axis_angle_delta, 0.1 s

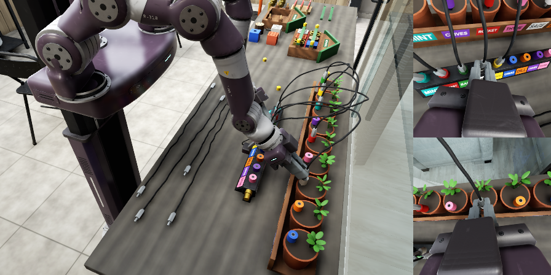R 604 -72 134, 73 6 -68, 9 -100 1, 13. L 467 159 73, 69 -27 -67, -36 -93 1, 13. Base. Camera 558 -637 742, -27 67 -69, 93 37 0

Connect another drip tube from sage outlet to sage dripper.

right position: -0.2 0.0 -1.5; rotation: -0.13 0.99 0.05 1.7; gripper: 0.0
left position: -0.2 0.0 -1.3; rotation: 0.24 0.97 0.00 1.7; gripper: 0.0
base: 0.0 0.0 0.0
